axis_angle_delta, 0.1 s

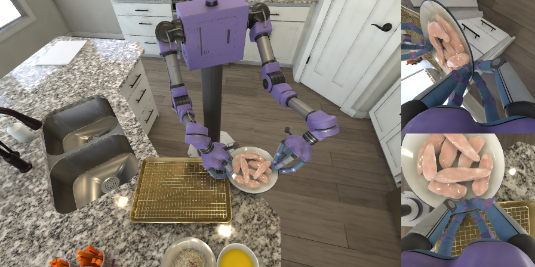R 714 -144 45, 29 44 -85, 49 -83 -26, 6, tips 0 -6 178, 11 3 180, -2 20 178, -21 5 175. L 756 73 51, 8 -67 -74, -62 55 -56, 10, tips 0 25 178, 5 5 182, -5 -5 181, -22 4 179. Camera 1103 -339 892, -60 12 -79, 27 96 -6

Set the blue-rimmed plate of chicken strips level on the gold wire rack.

right position: 0.0 0.0 1.2; rotation: 0.84 0.52 0.17 0.3; gripper: 0.0; thumb: 0.0 1.0 -0.5; index: -1.8 -0.3 -1.1; middle: 0.8 -1.6 -0.9; ring: -0.1 -0.6 0.1
left position: -0.1 -0.3 1.4; rotation: 0.83 -0.21 0.52 0.2; gripper: 0.0; thumb: 0.0 -0.8 -0.4; index: -1.9 -0.5 -1.0; middle: 0.4 1.8 -1.0; ring: 1.6 -0.5 -0.9
